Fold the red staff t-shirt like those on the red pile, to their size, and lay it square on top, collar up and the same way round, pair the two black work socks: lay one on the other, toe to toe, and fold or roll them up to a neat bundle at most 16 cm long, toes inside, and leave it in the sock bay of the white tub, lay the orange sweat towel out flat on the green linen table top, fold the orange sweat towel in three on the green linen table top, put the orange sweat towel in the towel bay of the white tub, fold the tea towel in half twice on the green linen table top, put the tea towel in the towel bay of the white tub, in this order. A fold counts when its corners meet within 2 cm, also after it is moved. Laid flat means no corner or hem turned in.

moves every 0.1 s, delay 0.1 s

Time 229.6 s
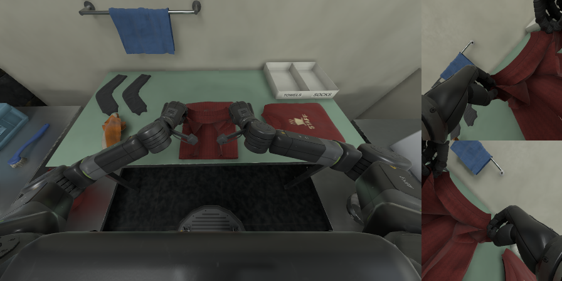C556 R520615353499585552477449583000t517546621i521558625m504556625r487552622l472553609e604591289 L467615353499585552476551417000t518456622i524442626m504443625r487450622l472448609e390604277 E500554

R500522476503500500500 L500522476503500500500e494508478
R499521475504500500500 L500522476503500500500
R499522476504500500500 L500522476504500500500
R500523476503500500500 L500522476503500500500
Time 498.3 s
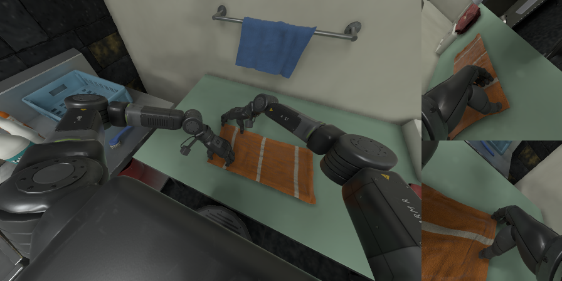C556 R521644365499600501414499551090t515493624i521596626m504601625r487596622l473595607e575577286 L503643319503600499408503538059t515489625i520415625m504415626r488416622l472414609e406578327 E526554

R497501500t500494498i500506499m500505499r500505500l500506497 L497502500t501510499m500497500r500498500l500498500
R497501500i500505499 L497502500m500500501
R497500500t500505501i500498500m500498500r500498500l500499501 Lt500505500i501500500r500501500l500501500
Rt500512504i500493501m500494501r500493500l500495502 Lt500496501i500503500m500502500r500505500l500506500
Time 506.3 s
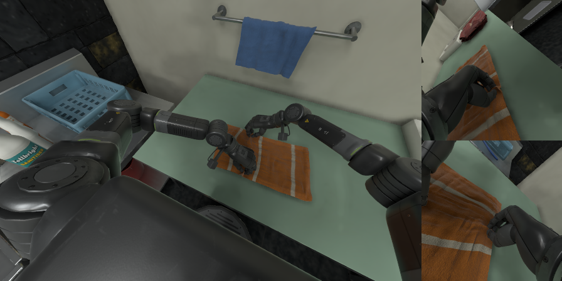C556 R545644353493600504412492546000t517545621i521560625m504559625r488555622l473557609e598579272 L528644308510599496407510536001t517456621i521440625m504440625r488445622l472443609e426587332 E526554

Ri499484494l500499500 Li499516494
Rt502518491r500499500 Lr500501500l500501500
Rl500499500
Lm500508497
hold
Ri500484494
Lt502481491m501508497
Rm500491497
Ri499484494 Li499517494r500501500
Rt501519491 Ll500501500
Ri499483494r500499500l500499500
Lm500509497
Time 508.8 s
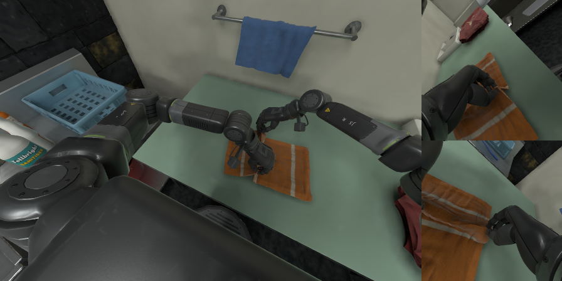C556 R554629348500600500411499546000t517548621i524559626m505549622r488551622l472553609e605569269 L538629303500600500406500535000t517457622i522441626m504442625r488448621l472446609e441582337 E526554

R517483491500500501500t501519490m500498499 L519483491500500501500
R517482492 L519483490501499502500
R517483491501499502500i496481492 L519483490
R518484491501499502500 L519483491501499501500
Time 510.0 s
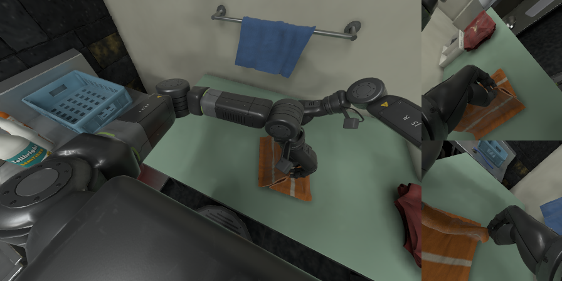C556 R572614340494600503411493545000t514550620i520558626m504550622r488550622l472552609e616563256 L557614294495600501406495534000t517457622i522441626m504442625r488448621l472447609e468574337 E526554

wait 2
R499499499
hold
L498499499
R498499500 L497499500
hold
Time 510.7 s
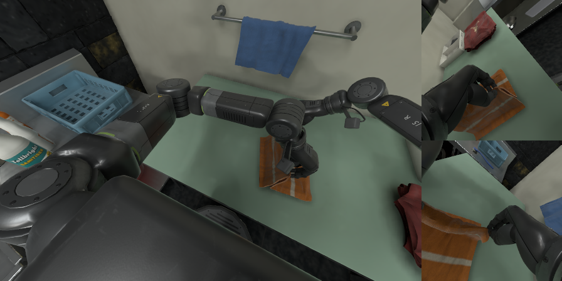C556 R572614340494600503411493545000t514550620i520558626m504550622r488550622l472552609e616563256 L558613294495600501406495534000t517457622i522441626m504442625r488448621l472447609e468574337 E526554

hold
L498499500
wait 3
R500500498 L501501499
R503501497501500501500 L503502498501500501500e506497499
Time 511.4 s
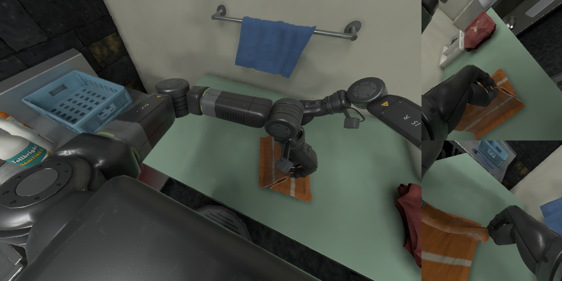C556 R572614340494600503411493545000t514550620i520558626m504550622r488550622l472552609e616563256 L557613294495600501406495534000t517457622i522441626m504442625r488448621l472447609e468574337 E526554

R508505496 L507505496e511497497
R512507495501499502500 L511507494501499502500
R514510493501498503500 L514511493501499502500
R516512493501498503500 L515511493501499502500
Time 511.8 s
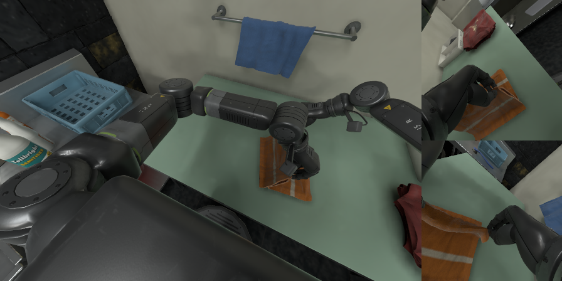C556 R575616339492600504411491544000t514550620i520558626m504550622r488550622l472552609e617565254 L560616293494600502406493533000t517457622i522441626m504442625r488448621l472447609e471573336 E526554

R516513493501498503500 L515512493501500502500
R516512493501498503500 L514512492501500502500
R515512493502498503500 L514512493501499502500
R516512493502499502500 L515512493501499502500
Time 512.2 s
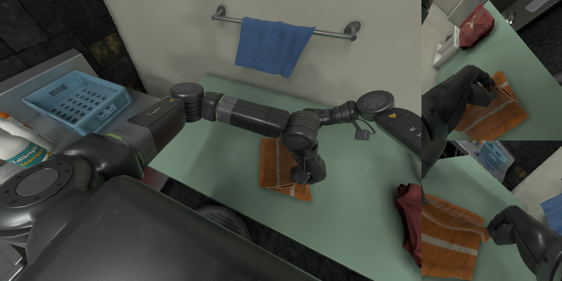C556 R580620337488599505410487542000t514550620i520558626m504550622r488550622l472552609e618569251 L565620291491599503406490533000t517457622i522441626m504442625r488448621l472447609e478575333 E526554

R516513493501499502500 L515513494501499503500
R516513494501499503500 L514513493
R515514494501498503500 L514513493501499502500
R514514494502498503500 L514513494501500502500
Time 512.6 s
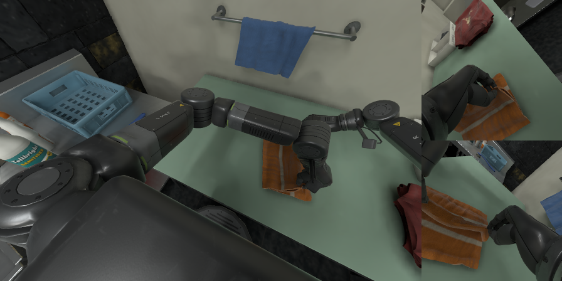C556 R587626335484598507410483540000t514550620i520558626m504550622r488550622l472552609e618572249 L572626289486599504406486532000t517457622i522441626m504442625r488448621l472447609e485577329 E526554

R514514494502499503500 L514513494501500503500
R515514493501499503500 L513514494501499503500
R514515493501499503500 L513514494501499502500
R513514494501499503500 L513514494501499502500t502478490
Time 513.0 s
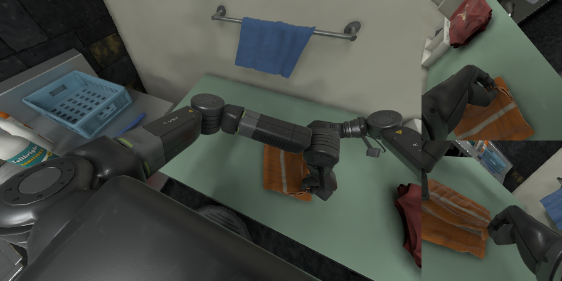C556 R593632332480598509410478538000t514550620i520558626m504550622r488550622l472552609e618576248 L577632286483598505407482531000t517457622i522441626m504442625r488448621l472447609e492578324 E526554

R512514495501499503500 L512514495501500502500
R512512496501499502500 L510512496501500502500i498518493
R509509496501499502500 L507509497m501509496r500501500
R505506497 L505505497501499501500
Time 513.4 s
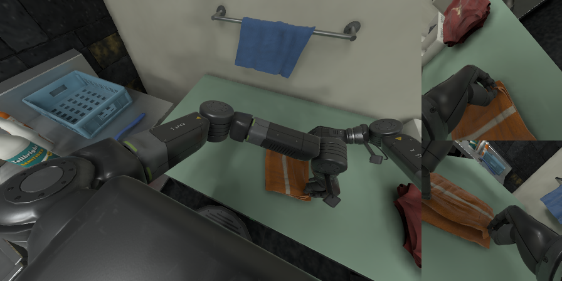C556 R598638331475596510411474536000t514550620i520558626m504550622r488550622l472552609e616579248 L582637285479598506407478530000t517457622i522441626m504442625r488448621l472447609e497580319 E526554

hold
Lt501478489
hold
hold
L499499500
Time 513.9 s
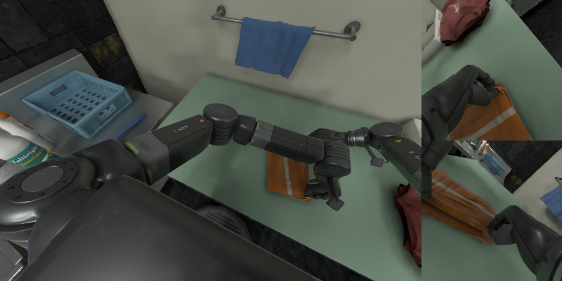C556 R600640330474596510411472536000t514550620i520558626m504550622r488550622l472552609e616580249 L584639284478597507407477529000t517457622i522441626m504442625r488449621l472447609e499581317 E526554

hold
R501499499
R502499499 L500500499
R504499499 L502500499
R506499498 L503501499
R508500498 L503500499
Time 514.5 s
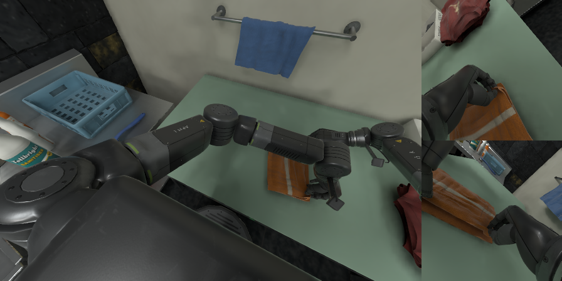C556 R601640330474596510411472536000t514550620i520558626m504550622r488550622l472552609e615580249 L584639284478597507407477529000t517457622i522441626m504442625r488449621l472447609e500581317 E526554

R508500498 L503500499
R506500498 L503500498
R504499498 L502500499
hold
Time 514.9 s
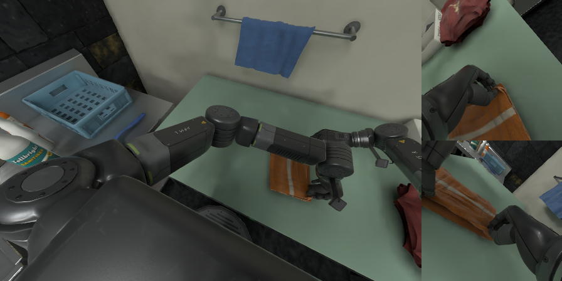C556 R604640329474596510411472536000t514550620i520558626m504550622r488550622l472552609e615580250 L586640284478597507407477529000t517457622i522441626m504442625r488449621l472447609e501581316 E526554

hold
hold
R499499499500500498500 L499499499499500498500
R500499499499500496500t503510495i501485494m500500501r499502500l500502500 L499499499499501496500t500485493i498514494m500507497r500498500l500498500
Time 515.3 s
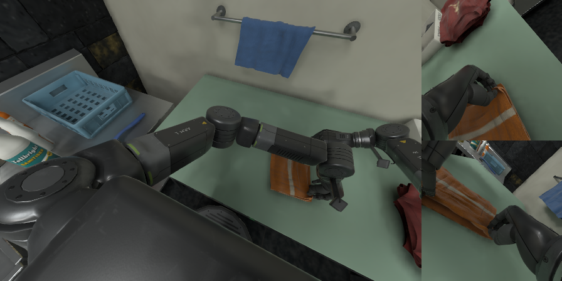C556 R605640329474596510411472536000t514550620i520558626m504550622r488550622l472552609e615580250 L586640284478597507407477529000t517457622i522441626m504442625r488449621l472447609e501581315 E526554

R501499499498500495500t501496501i501494498m500506502r499507500l500505500 L500499499499501496500t499498499i498506497m500502498r500494501l500495500
R501499498498499495500t500488504i500498499m500508503r500507500l500506500 L502499499499500496500t498508502i499501499m500499500r500492500
R502499498498499495500t500481504i499503499m500511502r501507499l500508500 L503499498498500496500t498512502i499497499m500496499r500492500l500492500
R503499498498500495500t500486503i500501499m500505501r500504500l500505500 L503500498498500496500t498510502i500498500m500497500
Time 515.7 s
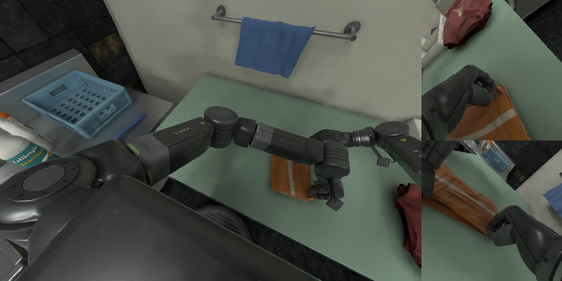C556 R606641329480598508409479536000t515542623i521557625m504556625r487556622l472557609e616579250 L587640283484598505406483530005t516462623i521441625m504441625r488442621l472442609e500582316 E526554

R502499498498500495500t500490501i500507500m500507500r500508500l500508500 L502500498499500496500t499509501i500494500m500494500r500494500l501493500
R502499498498500495500t500498500i500502500m500503500r500504500l500504500 L502499498499500496500t500503500i500497500m500497500r500496500l500496500
R502499498498500495500t500495500i500507500m500507500r500507500l500508500 L502499498499500496500t500504500i500495500m500495500r500494500l500494500e498499502
R502498498498500496500t500499500i500502500m500502500r500502500l500503500 L502498498499500496500t500501500i500498500m500498500r500497500l500497500e498499502
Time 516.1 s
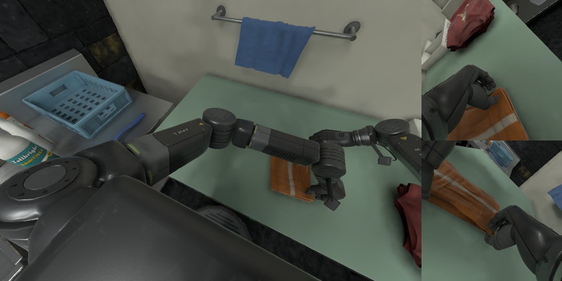C556 R608641328487599505408486536018t515530624i521563625m504563625r488563621l472565609e616578249 L589640283489599504406488531020t515471624i521436625m504436625r488436621l473434609e499584316 E526554

R501495498499500497500t500496500i500504500m500504500r500504500l500504500 L500496499t500503500i500497500m500497500r500497500l500496500
R501492498t500498500 L498492499m500498500r500498500
R501487498t500497500i500503500m500503500r500503500l500503500 L496487499t500503500i500498500m500498500r500498500l500498500
R502483498t500498500r500502500 L495483498i500498500m500498500r500498500l500498500
